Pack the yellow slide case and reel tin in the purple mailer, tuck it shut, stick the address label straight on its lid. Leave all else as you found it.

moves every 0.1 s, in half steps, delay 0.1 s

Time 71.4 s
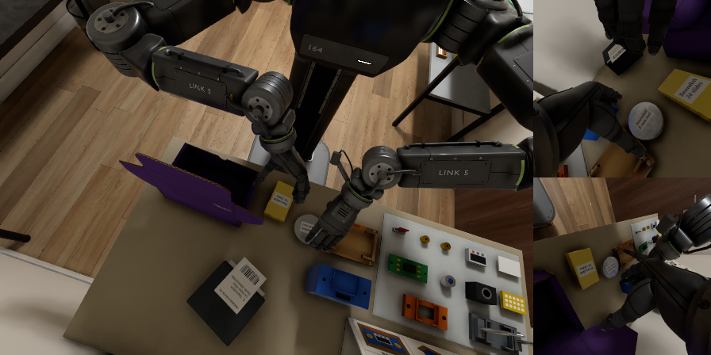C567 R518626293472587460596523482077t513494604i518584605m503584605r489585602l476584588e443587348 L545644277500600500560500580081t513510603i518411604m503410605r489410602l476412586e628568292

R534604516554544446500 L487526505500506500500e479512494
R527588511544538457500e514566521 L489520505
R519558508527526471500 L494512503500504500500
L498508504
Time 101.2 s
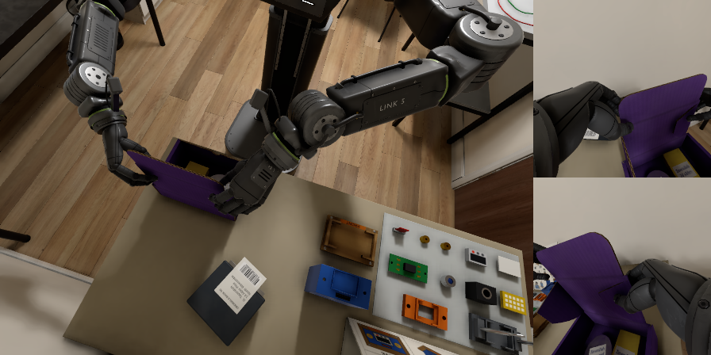C567 R454620297583548472468500405002t513535602i517549604m503549604r489549602l477549592e421598406 L486604284443582506531515594020t512476604i518443605m503445605r490444602l477442592e588565332

Rt500510497 L406498540467492473500t500497500r500505500l500505500
L433500533470494485500t500499501i500503500m500504500r500505500l500505500
L463502526472496497500i500504500m500505500r500505500l500505500
Rt500513495i499490497r500498499l500499500 L488504519469498507500t500497500r500505500l500505500
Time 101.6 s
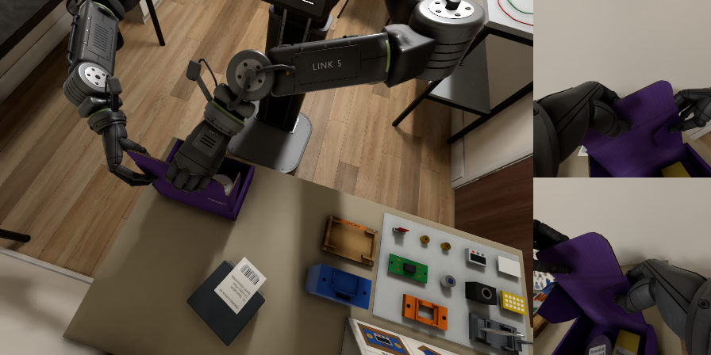C567 R454620297583548472468500405002t513534603i518549605m503549604r489549602l477549592e421598406 L469603290457589486531529591012t513471604i518446605m503448605r490449602l477448592e570561333

Rt500516493i499489496m500495497 L502504516465500512500t500496500i500504500m500505500r500505500l500499500
Rt501518491i499489495m500494497l500498499 L506504515463500514500i500504500m500505500r500505500
Ri499489495 L506506515463500514500t500501500i500504500m500505500r500504500e508536495
Rm501494497 L506508515463500514500i500504500m500504500e508534497
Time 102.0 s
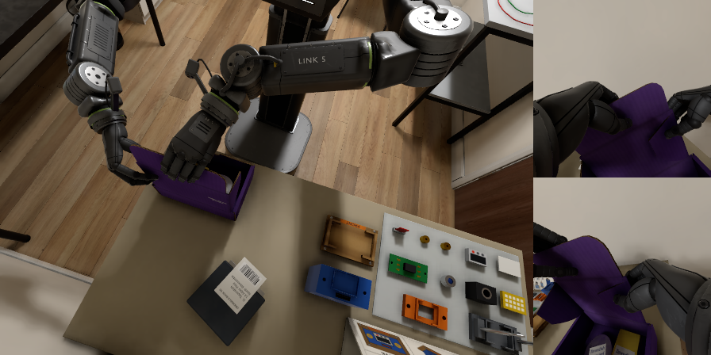C567 R454620297583548472468500405002t513534603i518548605m503548604r489549602l477548592e421598406 L468603293453582468528548583004t513469605i518451605m503454605r490455602l477449592e570565332

Rt501518492l500499500 L505508513463500514500i500504500
L505510513463500514500t500499500i500502500m500501500r500501500
L505512513461500514500t501488496i500504498m501502498r500502500
L505514511461500514500t502478491i499509496m501505497l501501500
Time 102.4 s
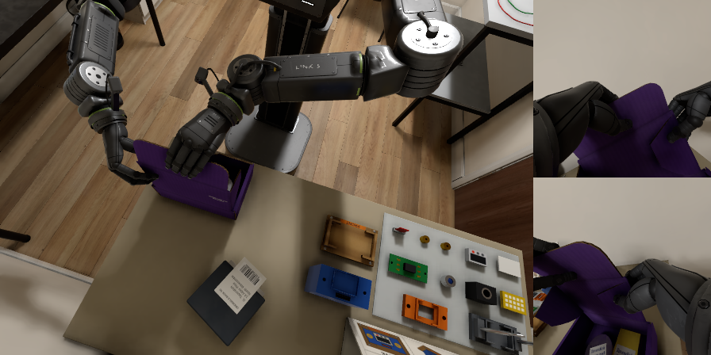C567 R454620297583548472468500405002t512533603i518547604m504548604r489549602l476549592e421598406 L468603295447569451524568569003t513471605i518453606m503457605r490458602l476448592e571571331

Rl501498499 L505516511461500514500t503473487i499512494m501506496l501502500e494544503
Ri499490496 L505514510461500514500t503475488e486538504
L505516510461500514500t503476489m500507497r501505498
L505516510461500514500i500510496l500502499e491556507
